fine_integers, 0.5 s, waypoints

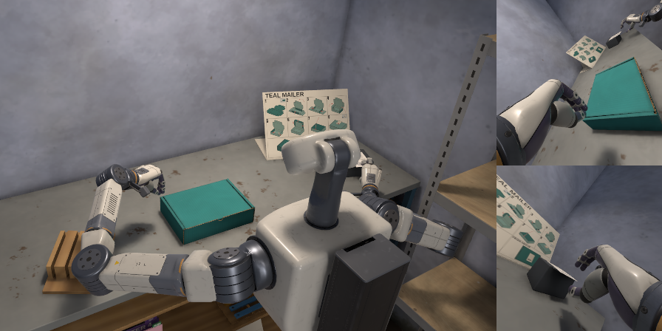R 502 -681 931, 66 -60 -45, 33 -31 89, 41, tips 15 19 124, 23 75 125, 6 75 125, -10 40 66, -21 39 59. L 652 146 1001, 16 -39 -91, -37 83 -42, 0, tips 15 -41 124, 24 -50 125, 7 -50 125, -9 -42 60, -21 -40 54. Base. Camera -527 625 1923, 69 -49 -54, -53 -84 8
50231,-68125,93055,19038,8435,5223,4107,1467,1905,12440,2327,7519,12490,607,7505,12504,-970,4045,6578,-2134,3933,5942,65249,14627,100131,-6223,29238,-6527,0,1529,-4128,12387,2399,-4995,12504,673,-4998,12463,-948,-4162,6012,-2102,-4000,5432,0,0,0

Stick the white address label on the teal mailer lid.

52358,-70031,92105,18966,8454,5164,2912,1471,2610,12443,2327,7021,12491,605,6768,12508,-973,4044,6583,-2076,3921,5883,65281,14640,100021,-6230,29243,-6524,0,1526,-4461,12280,2327,-4768,12415,651,-4838,12376,-966,-4116,5967,-2019,-3919,5502,14,0,0
